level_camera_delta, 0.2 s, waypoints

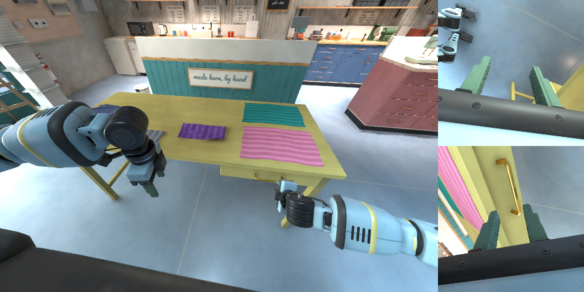R 255 558 336, 11 66 74, -13 75 -65, 36. L -189 389 251, 0 100 0, -2 0 100, 60. Base. Head 9 43. Camera 1369, 0 68 73, 100 0 0

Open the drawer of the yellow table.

R498553541519499495500 L500500500 B500500500
